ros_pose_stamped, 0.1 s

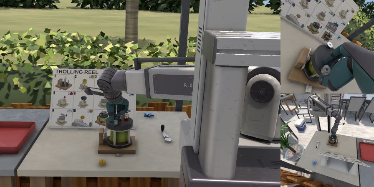R 446 449 137, -1 -2 -100, 98 -18 -1, 30, tips 15 25 122, 23 70 123, 6 70 123, -9 31 79, -18 33 70. Base. Camera -757 324 621, 96 2 -29, 3 -100 3
pose: {position: {x: 0.4458, y: 0.4488, z: 0.1368}, orientation: {x: 0.768, y: 0.640, z: -0.009, w: 0.004}}
gripper: {position: 0.0298}
thumb: {thumb_x: 0.0149, thumb_y: 0.0249, thumb_z: 0.1216}
index: {index_x: 0.0234, index_y: 0.0696, index_z: 0.1229}
middle: {middle_x: 0.0062, middle_y: 0.0697, middle_z: 0.1228}
ring: {ring_x: -0.0088, ring_y: 0.0312, ring_z: 0.0786}
little: {little_x: -0.0178, little_y: 0.0326, little_z: 0.0698}
base: {forward: 0.0000, left: 0.0000, turn_left: 0.000}

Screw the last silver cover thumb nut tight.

pose: {position: {x: 0.4454, y: 0.4486, z: 0.1379}, orientation: {x: 0.597, y: 0.802, z: -0.003, w: 0.003}}
gripper: {position: 0.0157}
thumb: {thumb_x: 0.0148, thumb_y: 0.0315, thumb_z: 0.1216}
index: {index_x: 0.0234, index_y: 0.0631, index_z: 0.1229}
middle: {middle_x: 0.0061, middle_y: 0.0646, middle_z: 0.1228}
ring: {ring_x: -0.0088, ring_y: 0.0311, ring_z: 0.0780}
little: {little_x: -0.0176, little_y: 0.0328, little_z: 0.0704}
base: {forward: 0.0000, left: -0.0001, turn_left: 0.000}
